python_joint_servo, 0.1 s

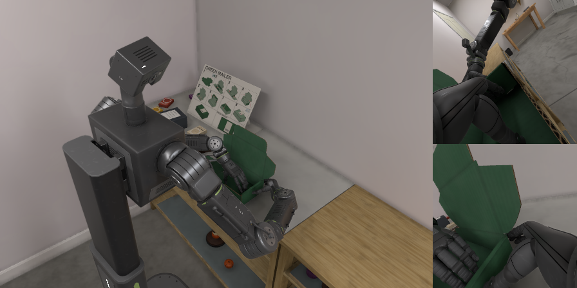R joints 18 41 -35 81 110 -42 -8, 501 -149 44, -20 84 -50, 98 21 -4, 81, tips 13 -9 103, 17 87 105, 3 89 105, -11 90 102, -23 87 86. L joints 33 18 -55 85 72 -58 -52, 440 -56 23, -1 -19 -98, 2 98 -19, 81, tips 13 7 103, 18 -89 104, 3 -91 105, -11 -90 102, -23 -87 86. Torso joints 833. Base. Camera -383 -779 1053, 57 57 -59, 71 -70 0
right.servo_j([0.315, 0.708, -0.607, 1.414, 1.928, -0.729, -0.133])
right.gripper.move(0.081)
right.move_thumb(0.013, -0.009, 0.103)
right.move_index(0.017, 0.087, 0.105)
right.move_middle(0.003, 0.089, 0.105)
right.move_ring(-0.011, 0.090, 0.102)
right.move_little(-0.023, 0.087, 0.086)
left.servo_j([0.584, 0.311, -0.967, 1.486, 1.265, -1.017, -0.906])
left.gripper.move(0.081)
left.move_thumb(0.013, 0.007, 0.103)
left.move_index(0.018, -0.089, 0.104)
left.move_middle(0.003, -0.091, 0.105)
left.move_ring(-0.011, -0.090, 0.102)
left.move_little(-0.023, -0.087, 0.086)
torso.move(0.833)
base.move(0.000, 0.000, 0.000)

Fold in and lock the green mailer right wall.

right.servo_j([0.314, 0.707, -0.607, 1.415, 1.927, -0.726, -0.132])
right.move_thumb(0.015, -0.007, 0.104)
right.move_index(0.017, 0.089, 0.105)
right.move_little(-0.024, 0.089, 0.086)
left.servo_j([0.652, 0.260, -1.043, 1.474, 1.120, -1.095, -0.747])
left.gripper.move(0.080)
left.move_thumb(0.013, 0.010, 0.104)
left.move_middle(0.004, -0.091, 0.105)
left.move_ring(-0.010, -0.090, 0.102)
left.move_little(-0.024, -0.087, 0.086)
